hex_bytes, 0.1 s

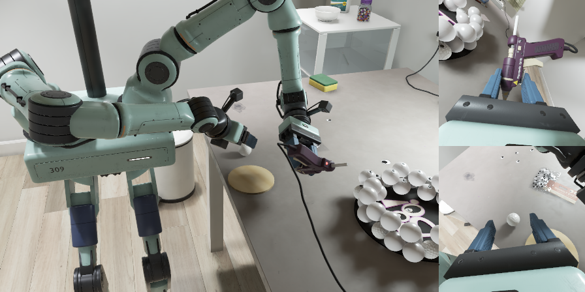R 52 563 934, 42 65 63, 83 0 -55, 74. L 197 542 775, 0 29 -96, -85 -50 -15, 43. Camera 635, 0 53 85, 100 0 0

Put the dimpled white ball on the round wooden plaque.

7E17F784D80080080051C800800800800800800A56
